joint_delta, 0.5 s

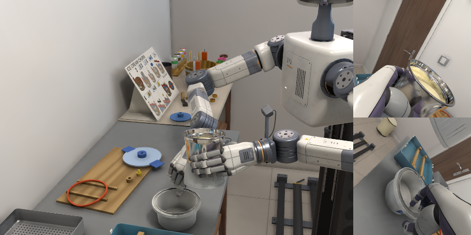R joints 69 13 -89 91 -145 56 -151, 568 100 69, 28 -10 -96, 56 82 7, 22, tips 15 21 124, 15 72 126, 6 44 75, -10 40 66, -21 39 60. L joints 31 79 -49 133 -15 -43 159, 545 254 268, 68 -65 -34, -73 -64 -22, 87, tips 19 8 124, 19 -95 125, 3 -93 126, -13 -97 122, -28 -94 107. Torso joints 701. Base. Camera 843 1175 799, -22 -89 -40, -97 25 -3

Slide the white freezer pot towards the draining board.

R500501500502499501501491t500506500i500493500m500500500r500500500l501500500 L501502501503503499499485t498448500i501529499m501517498r501505500l501504501
